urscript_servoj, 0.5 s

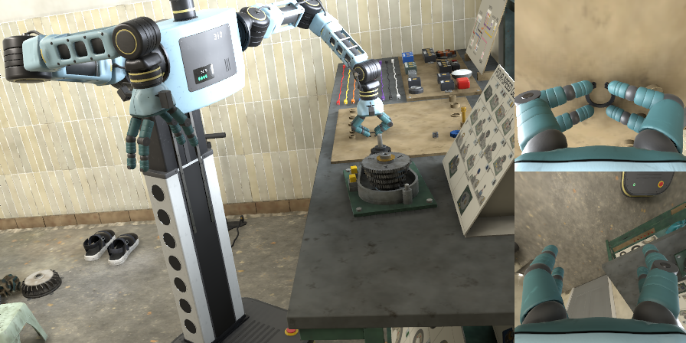R joints 7 108 2 106 -70 94 106, 388 -438 314, 0 0 -100, 0 100 0, 112, tips 19 -66 131, 19 66 131, -19 66 131, -19 -66 131. L joints 51 94 -90 107 -100 52 -131, 315 471 1, 0 0 -100, -84 -54 0, 16, tips 19 16 108, 19 -16 108, -19 -16 108, -19 16 108. Torso joints 779. Base. Camera 1254 -1114 677, -63 68 -37, 76 62 -16
servoj([0.1168, 1.8903, 0.0392, 1.8506, -1.2197, 1.6322, 1.8490]) # right
rq_move(0) # right
set_thumb([0.019, -0.066, 0.131]) # right
set_index([0.019, 0.066, 0.131]) # right
set_middle([-0.019, 0.066, 0.131]) # right
set_ring([-0.019, -0.066, 0.131]) # right
servoj([0.8941, 1.6388, -1.5694, 1.8647, -1.7485, 0.9132, -2.2795]) # left
rq_move(218) # left
set_thumb([0.019, 0.016, 0.108]) # left
set_index([0.019, -0.016, 0.108]) # left
set_middle([-0.019, -0.016, 0.108]) # left
set_ring([-0.019, 0.016, 0.108]) # left
set_torso([0.779])
set_base([0.000, 0.000, 0.0000])

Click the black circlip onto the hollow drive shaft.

servoj([0.1114, 1.8917, 0.0427, 1.8488, -1.2187, 1.6309, 1.8483]) # right
servoj([0.9691, 1.5687, -1.4512, 1.9815, -1.7785, 1.1299, -2.0956]) # left
rq_move(252) # left
set_thumb([0.019, 0.012, 0.106]) # left
set_index([0.019, -0.008, 0.103]) # left
set_middle([-0.019, -0.009, 0.104]) # left
set_ring([-0.019, 0.009, 0.104]) # left
set_base([0.000, 0.000, -0.0002])
